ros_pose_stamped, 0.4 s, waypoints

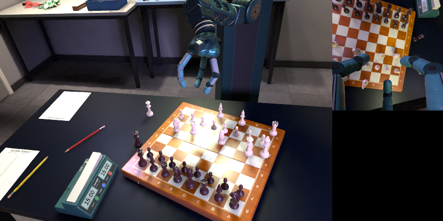R 405 -377 204, 28 -34 -90, -85 -53 -6, 63, tips 0 -47 153, 31 18 153, -31 18 153. Camera 1072 -540 631, -79 7 -60, 16 98 -10
pose: {position: {x: 0.4055, y: -0.3771, z: 0.2037}, orientation: {x: 0.848, y: -0.480, z: 0.210, w: 0.081}}
gripper: {position: 0.0631}
thumb: {thumb_x: 0.0000, thumb_y: -0.0473, thumb_z: 0.1529}
index: {index_x: 0.0313, index_y: 0.0181, index_z: 0.1530}
middle: {middle_x: -0.0313, middle_y: 0.0181, middle_z: 0.1530}

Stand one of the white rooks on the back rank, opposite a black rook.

pose: {position: {x: 0.4153, y: -0.3758, z: 0.2030}, orientation: {x: 0.852, y: -0.474, z: 0.211, w: 0.075}}
gripper: {position: 0.0373}
thumb: {thumb_x: 0.0000, thumb_y: -0.0261, thumb_z: 0.1520}
index: {index_x: 0.0232, index_y: 0.0133, index_z: 0.1520}
middle: {middle_x: -0.0231, middle_y: 0.0132, middle_z: 0.1520}
